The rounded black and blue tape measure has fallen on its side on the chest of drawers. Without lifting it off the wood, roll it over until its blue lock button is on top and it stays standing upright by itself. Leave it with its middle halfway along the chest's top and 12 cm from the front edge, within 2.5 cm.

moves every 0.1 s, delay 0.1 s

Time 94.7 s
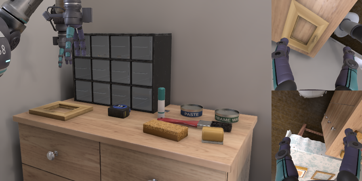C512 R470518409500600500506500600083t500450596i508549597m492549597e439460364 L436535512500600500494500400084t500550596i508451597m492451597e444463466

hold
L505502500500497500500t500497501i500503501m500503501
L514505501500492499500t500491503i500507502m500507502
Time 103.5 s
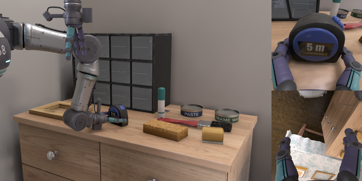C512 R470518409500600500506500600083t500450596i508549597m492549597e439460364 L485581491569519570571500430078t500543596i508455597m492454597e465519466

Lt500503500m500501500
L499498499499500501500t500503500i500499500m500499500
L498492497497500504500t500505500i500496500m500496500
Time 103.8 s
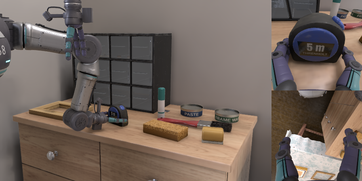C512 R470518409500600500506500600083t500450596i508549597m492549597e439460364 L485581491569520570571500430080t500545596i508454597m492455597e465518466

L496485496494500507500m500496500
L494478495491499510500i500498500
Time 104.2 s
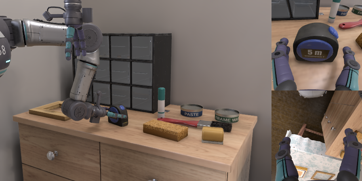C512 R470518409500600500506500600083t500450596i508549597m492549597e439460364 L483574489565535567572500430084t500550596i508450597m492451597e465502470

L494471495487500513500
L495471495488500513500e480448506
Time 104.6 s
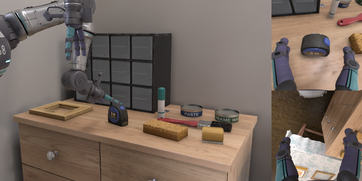C512 R470518409500600500506500600083t500450596i508549597m492549597e439460364 L481562487556559558571501430084t500550596i508451597m492451597e456480473

L497482497492500508500
L499491498496500504500
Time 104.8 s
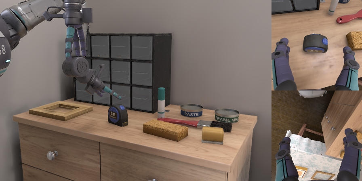C512 R470518409500600500506500600083t500450596i508549597m492549597e439460364 L480558486552567553571500430084t500550596i508451597m492451597e451473473

L500497500
hold
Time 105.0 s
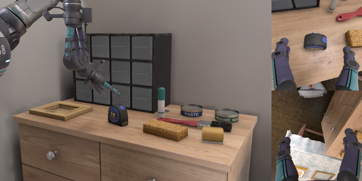C512 R470518409500600500506500600083t500450596i508549597m492549597e439460364 L480556486551569551571500430084t500550596i508451597m492451597e451472473

hold
hold
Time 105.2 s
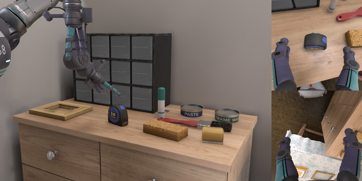C512 R470518409500600500506500600083t500450596i508549597m492549597e439460364 L480556486551569551571500430084t500550596i508451597m492451597e451472473

hold
hold
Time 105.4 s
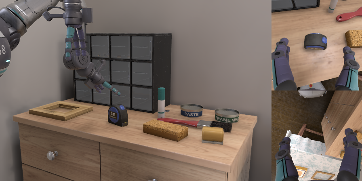C512 R470518409500600500506500600083t500450596i508549597m492549597e439460364 L480556486551569551571500430084t500550596i508451597m492451597e451472473

hold
hold
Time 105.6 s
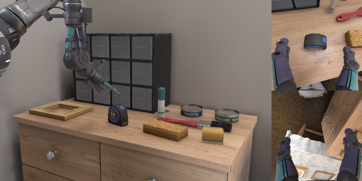C512 R470518409500600500506500600083t500450596i508549597m492549597e439460364 L480556486551569551571500430084t500550596i508451597m492451597e451472473

hold
hold
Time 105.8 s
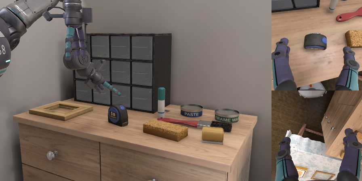C512 R470518409500600500506500600083t500450596i508549597m492549597e439460364 L480556486551569551571500430084t500550596i508451597m492451597e451472473

done
